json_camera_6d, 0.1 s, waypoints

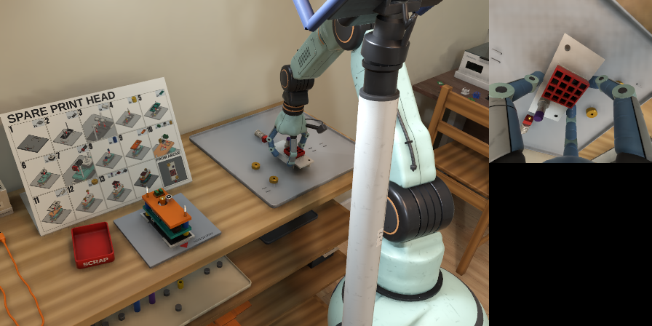R 127 -24 1411, -5 82 57, -78 32 -54, 64, tips 0 -52 146, 31 18 147, -28 18 146. Base. Camera 826, 6 -82 -57
{"arm": {"position": [0.127, -0.024, 1.411], "rotation": [0.622, 0.474, -0.623, -0.781, 0.321, -0.536], "gripper": 0.064, "thumb": [0.000, -0.052, 0.146], "index": [0.031, 0.018, 0.147], "middle": [-0.028, 0.018, 0.146]}, "base": [0.000, 0.000, 0.000]}

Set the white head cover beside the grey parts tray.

{"arm": {"position": [0.127, -0.016, 1.417], "rotation": [0.622, 0.478, -0.621, -0.781, 0.323, -0.534], "gripper": 0.050, "thumb": [0.000, -0.046, 0.145], "index": [0.027, 0.013, 0.146], "middle": [-0.026, 0.015, 0.145]}, "base": [0.000, -0.001, 0.000]}
